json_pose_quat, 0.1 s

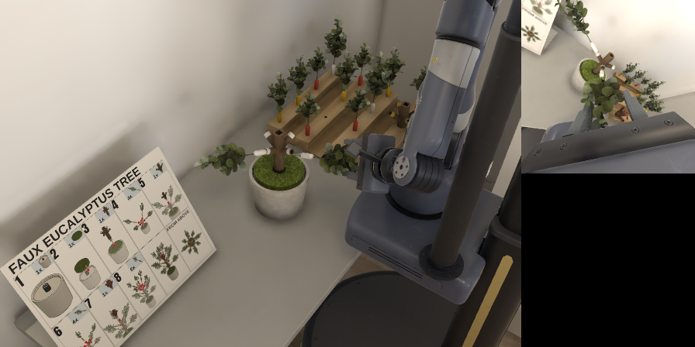R 187 131 309, 77 -33 -55, 29 -58 76, 54. Base. Camera -218 965 1173, 43 -56 -71, -80 -60 -1
{"arm": {"position": [0.187, 0.131, 0.309], "rotation": [0.335, 0.820, 0.316, 0.339], "gripper": 0.054}, "base": [0.000, 0.000, 0.000]}

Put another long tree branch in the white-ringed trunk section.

{"arm": {"position": [0.188, 0.131, 0.309], "gripper": 0.045}}
